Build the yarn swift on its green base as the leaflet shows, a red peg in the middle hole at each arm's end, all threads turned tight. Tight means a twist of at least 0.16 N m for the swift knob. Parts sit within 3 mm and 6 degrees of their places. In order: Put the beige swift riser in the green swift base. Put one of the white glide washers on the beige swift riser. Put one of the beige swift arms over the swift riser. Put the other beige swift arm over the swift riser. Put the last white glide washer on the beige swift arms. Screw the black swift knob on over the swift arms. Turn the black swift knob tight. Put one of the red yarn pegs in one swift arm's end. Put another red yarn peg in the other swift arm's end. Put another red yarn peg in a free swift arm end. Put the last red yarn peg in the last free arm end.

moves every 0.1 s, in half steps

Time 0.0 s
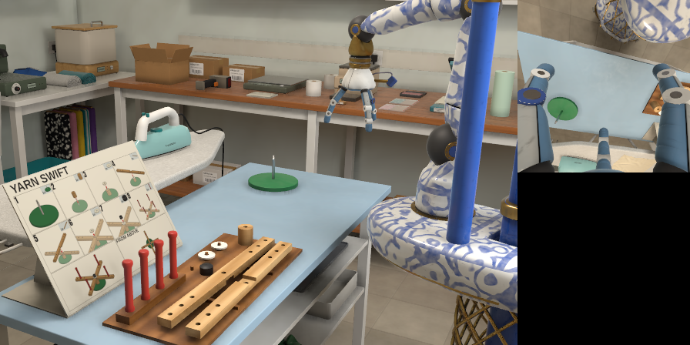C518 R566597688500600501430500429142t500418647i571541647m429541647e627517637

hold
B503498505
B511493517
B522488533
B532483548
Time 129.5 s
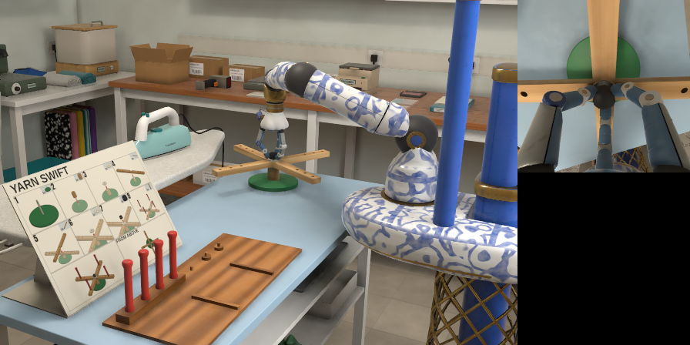C518 R512646763500600500600500500024t500480646i519508646m486513645e527569683

R500496502500536500500
Ri467491480m518474483
Ri466493481
hold
R501496504502506500500i466494481m517472483
R501496504502528500500
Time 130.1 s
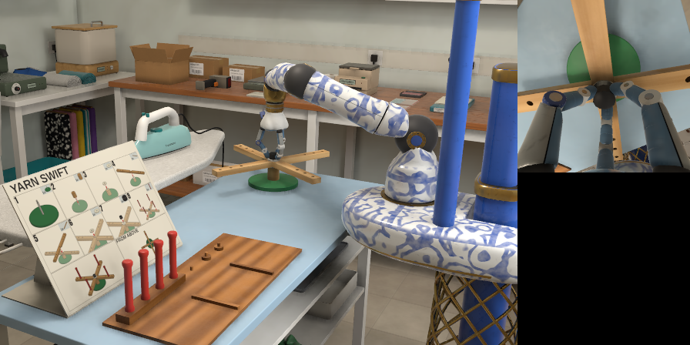C518 R512646763500600500599500488024t500480646i520507646m487514645e527571683

R501496504500546502500i466495481m515471483
R501496504500538502500
Rt501522488i465499481m513467482
Rt501522488i464500481m513466482
hold
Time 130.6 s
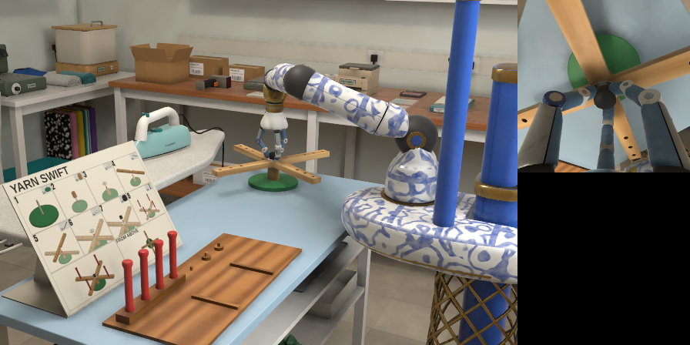C518 R511646763500600500595500468025t500480646i521505646m487516645e526571683

Rt501517492i471499486m512473487
Rt500506498i491499497m506493497
Rt500499500i501500500m501500500
Rt500499500i503501501m500499500
Rt500498499i503502500m499499499
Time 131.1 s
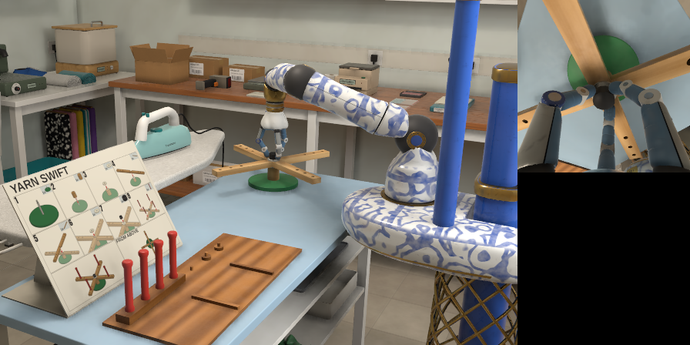C518 R512645763500600500594500467029t500478646i521505646m486519646e526571683

Rt500498499i503502500m498499499
Rt500495500i505504500m494500500
Rt500493500i504506500m491500500
Rt500495501i502507500m489497501
Rm493497501
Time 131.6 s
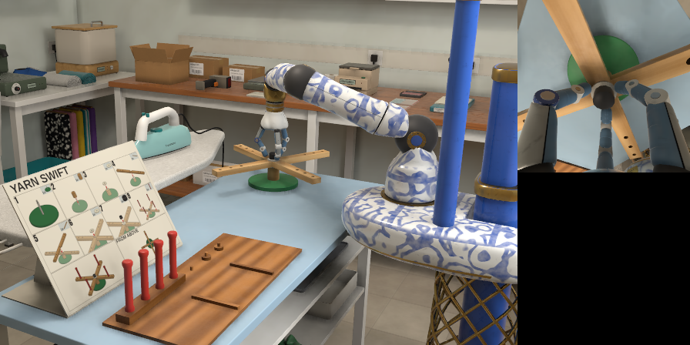C518 R512645763500600500594500466042t500471646i526512646m476517646e526571683

hold
Ri500502500
Rm500499500
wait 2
R500478500
R499456496500494500500e503484495
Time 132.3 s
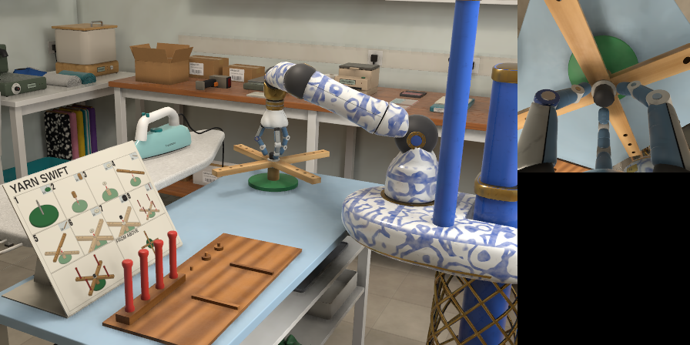C518 R512642763500600500594500467043t500471647i525515646m474515647e527570683

R495444481498476498500
R488446461498456498500
R480452438495442497500
R476458423495436497500
R472466413495432497500e506464434
